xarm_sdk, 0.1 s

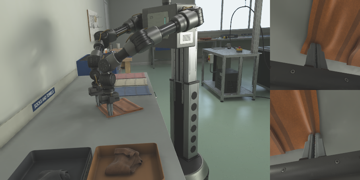R 564 -103 836, 0 1 -100, 100 -9 0, 4. L 581 92 836, 0 0 -100, -100 9 0, 1. Base. Camera 1126 1220 1321, -52 -81 -27, -83 55 -5
right.set_servo_cartesian([564.0, -102.8, 835.7, -179.8, -0.3, 84.7])
right.set_gripper_position(34)
left.set_servo_cartesian([581.4, 91.5, 835.9, -179.7, -0.2, -95.1])
left.set_gripper_position(9)
base.move(0.0, 0.0, 0.0)

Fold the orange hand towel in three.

right.set_servo_cartesian([563.2, -102.9, 831.7, -179.6, -0.2, 84.7])
right.set_gripper_position(46)
left.set_servo_cartesian([581.8, 92.4, 835.1, -180.0, -0.2, -95.1])
left.set_gripper_position(40)
